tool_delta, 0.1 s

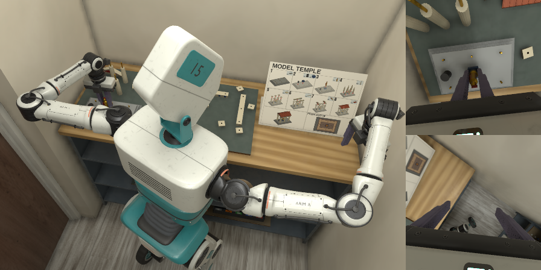R 549 911 605, 9 100 3, 26 0 -97, 128. L -430 1095 1012, 0 100 0, 99 0 -17, 23. Base. Camera 2030, 1 79 61, 100 -2 0

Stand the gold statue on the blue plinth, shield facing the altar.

R500500500 L500500501500500500514 B500500500
